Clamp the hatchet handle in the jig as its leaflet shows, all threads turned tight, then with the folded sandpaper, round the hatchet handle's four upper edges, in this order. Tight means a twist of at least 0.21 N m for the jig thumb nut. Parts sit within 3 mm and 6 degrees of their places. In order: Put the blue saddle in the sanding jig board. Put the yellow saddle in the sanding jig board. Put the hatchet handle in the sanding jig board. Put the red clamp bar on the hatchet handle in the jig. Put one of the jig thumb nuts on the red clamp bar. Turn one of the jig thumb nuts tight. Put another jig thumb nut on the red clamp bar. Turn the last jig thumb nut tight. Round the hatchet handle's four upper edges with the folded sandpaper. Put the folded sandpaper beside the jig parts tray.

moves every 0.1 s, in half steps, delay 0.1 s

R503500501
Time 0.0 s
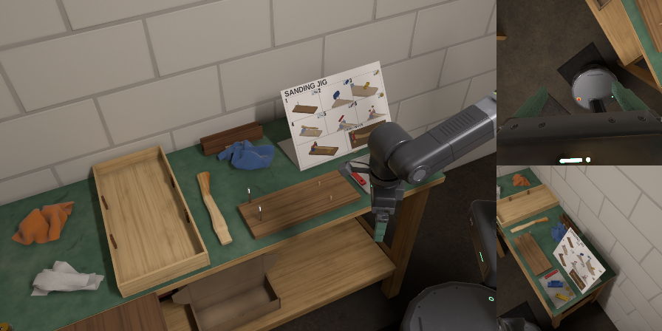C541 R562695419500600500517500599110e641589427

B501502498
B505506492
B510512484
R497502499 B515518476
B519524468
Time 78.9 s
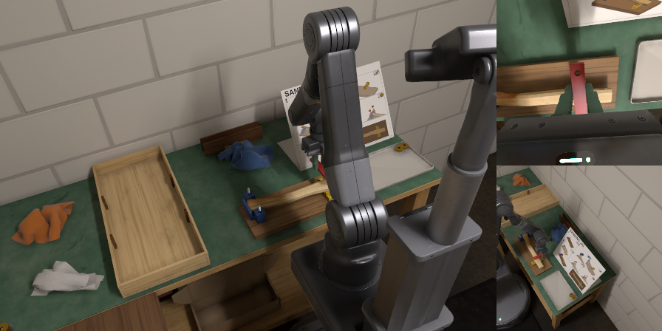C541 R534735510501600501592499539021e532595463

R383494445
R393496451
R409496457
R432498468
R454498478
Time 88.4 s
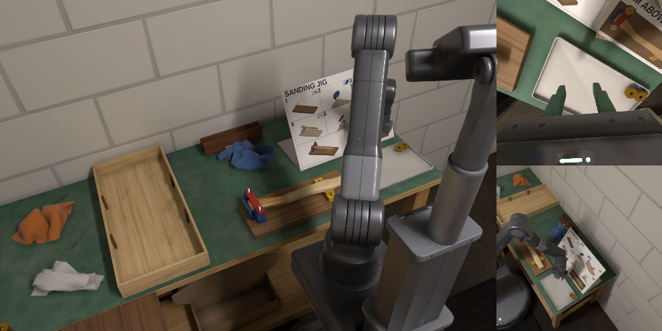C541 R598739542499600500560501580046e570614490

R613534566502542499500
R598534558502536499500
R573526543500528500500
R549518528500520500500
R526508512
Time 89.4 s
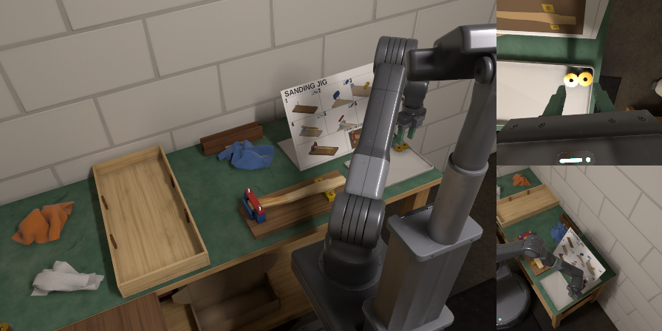C541 R626748558500600500585500553046e584631500

R499500498
hold
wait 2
R498512501502500499473
R497526504
R497530504
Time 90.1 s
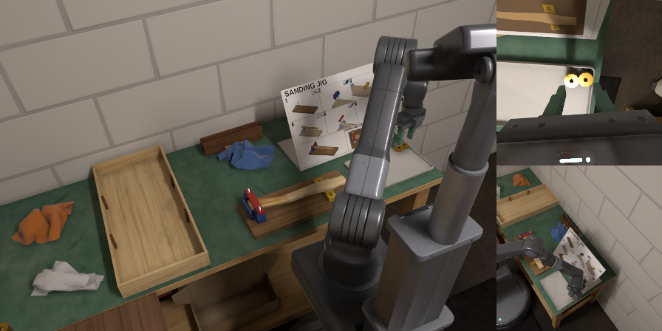C541 R625750559500600500585500553046e584632501

R499524503
R499518498
R501514497
hold
hold
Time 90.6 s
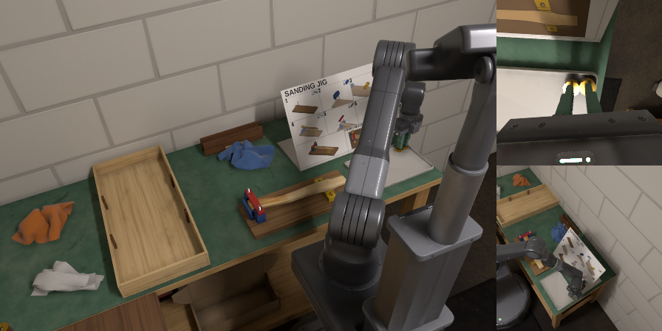C541 R625755559500600501585500553019e585635503

R499502494
R498502486
R498502481
R500502482
R500502482
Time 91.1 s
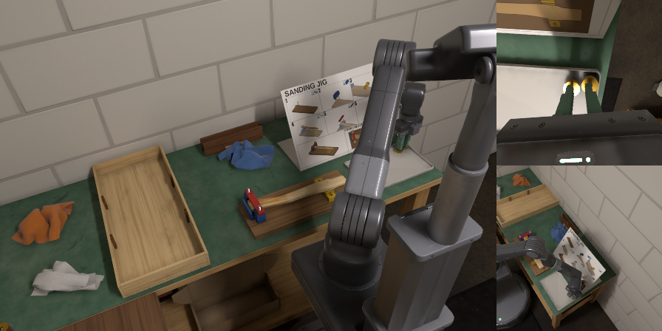C541 R624755557500600501585500553019e585633502

R500502480
R498502481
R499502483
R500500487
R501494488
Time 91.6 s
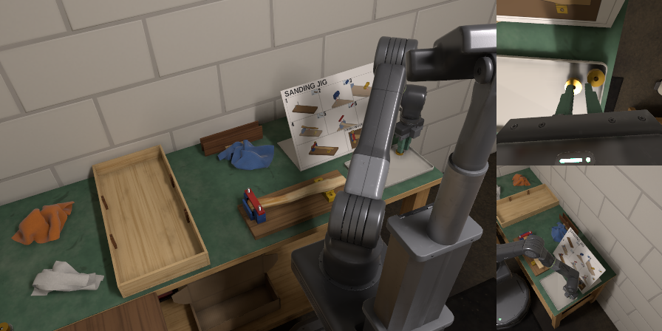C541 R624755552500600501585500553019e585630500

R502482495
R501472497
R501470497
R501476497
R502486499
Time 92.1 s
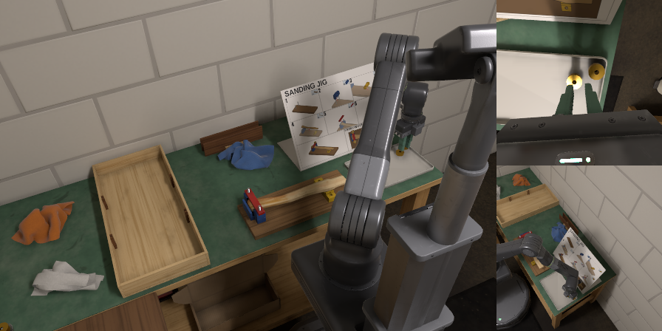C541 R624749551500600501585500553019e584626497

hold
hold
hold
R499500498500488500524
R497500499500470500500
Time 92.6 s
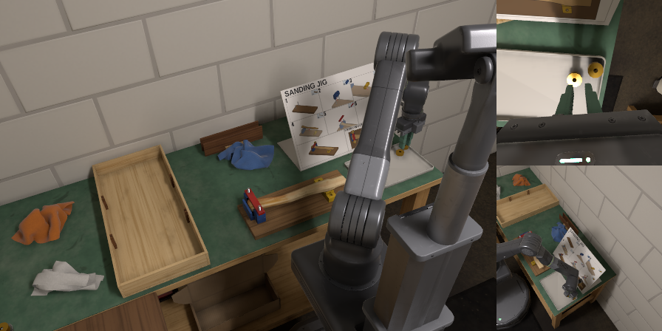C541 R624748551500600501583500556019e583626497

R497500499500452500500
R495500498500438500500
R495502498500428500500
R495502498500424500500
R495502498500428500500
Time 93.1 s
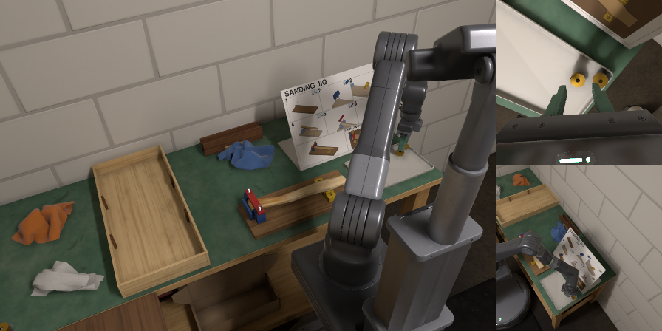C541 R622749551500600500537500593043e583626497

R496500500500438500500
R497500499500454500500
R497500499500470500500
R499500498500486500500
R502498499500496500500
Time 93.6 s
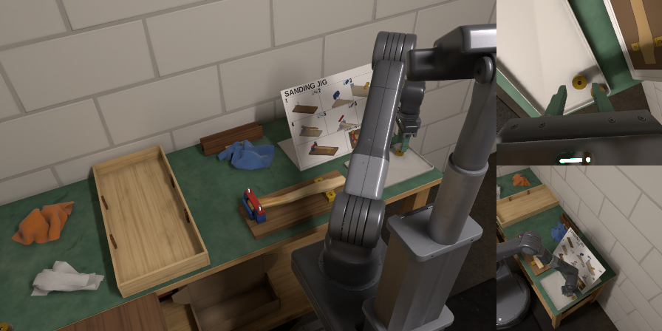C541 R621749551500600500500500600043e582626498

hold
hold
R499514498
R499528498
R500534500
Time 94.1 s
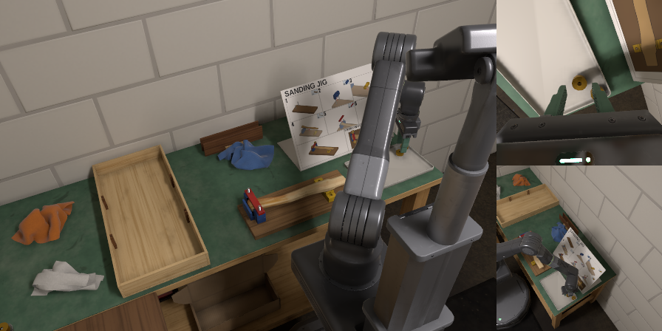C541 R621752551500600500500500600043e582628499

R502532499
R502524499
R502518499
hold
hold
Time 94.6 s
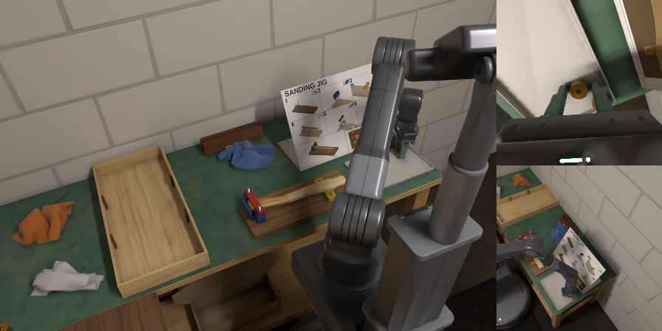C541 R621758552500600500500500600043e583631501

hold
R501500497
R501500497500500500460
R501500497500500500460
R502500499502500499460
hold
R500498500500500500470
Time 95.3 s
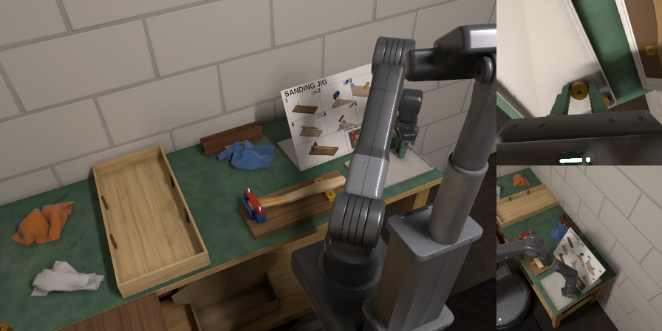C541 R621758552500600500500500600029e583631501

hold
R501500497
hold
hold
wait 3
R502472499500496500500
